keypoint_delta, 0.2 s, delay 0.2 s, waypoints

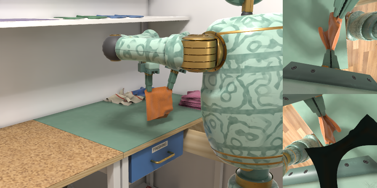R 130 336 1493, -28 95 -13, -43 0 90, 2. L 32 336 1444, 1 100 -1, 43 -1 -90, 2. Base. Camera 1312, 0 24 97, 100 0 0

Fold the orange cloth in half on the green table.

R502499525524502486508502486 L525500495502500507498500493 B499500500
